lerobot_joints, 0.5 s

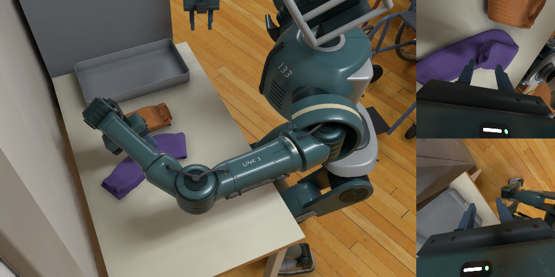R joints 112 81 -94 127 -77 101 -47, 330 -327 918, 1 0 -100, -100 -7 -1, 45. L joints 88 29 -85 73 -68 102 -18, 478 129 856, -40 -18 -90, -82 -37 43, 45. Torso joints 261. Base. Camera 306 810 1784, 0 -61 -79, -100 0 0
{"right_j1.pos": 111.6, "right_j2.pos": 80.6, "right_j3.pos": -93.8, "right_j4.pos": 127.0, "right_j5.pos": -76.8, "right_j6.pos": 101.1, "right_j7.pos": -46.5, "right_grip.pos": 41, "left_j1.pos": 88.1, "left_j2.pos": 28.7, "left_j3.pos": -85.2, "left_j4.pos": 73.1, "left_j5.pos": -68.4, "left_j6.pos": 102.2, "left_j7.pos": -18.1, "left_grip.pos": 41, "t1.pos": 260.8, "forward.pos": 0.0, "left.pos": 0.0, "turn_left.pos": 0.0}

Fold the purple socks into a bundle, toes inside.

{"right_j1.pos": 111.5, "right_j2.pos": 80.7, "right_j3.pos": -93.9, "right_j4.pos": 127.1, "right_j5.pos": -76.9, "right_j6.pos": 101.0, "right_j7.pos": -46.6, "right_grip.pos": 41, "left_j1.pos": 93.1, "left_j2.pos": 33.7, "left_j3.pos": -89.3, "left_j4.pos": 69.4, "left_j5.pos": -76.4, "left_j6.pos": 96.1, "left_j7.pos": -7.4, "left_grip.pos": 41, "t1.pos": 261.2, "forward.pos": -0.1, "left.pos": 0.2, "turn_left.pos": 0.0}
